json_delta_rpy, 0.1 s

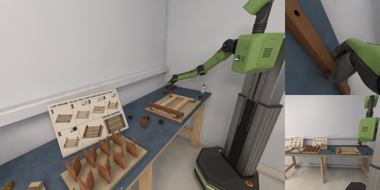R 365 -702 20, -38 -37 -85, 71 -71 0, 30, tips 15 24 124, 24 69 126, 6 71 125, -10 41 66. Base. Camera 885 805 567, -10 -92 -37, -99 12 -3

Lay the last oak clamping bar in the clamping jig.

{"arm": {"grip": 0.13, "thumb": {"thumb_x": 1.0, "thumb_y": 9.4, "thumb_z": -2.9}, "index": {"index_x": -1.3, "index_y": -5.7, "index_z": -2.1}, "middle": {"middle_x": -0.3, "middle_y": -4.5, "middle_z": -2.0}, "ring": {"ring_x": 0.0, "ring_y": 0.0, "ring_z": -1.6}}}
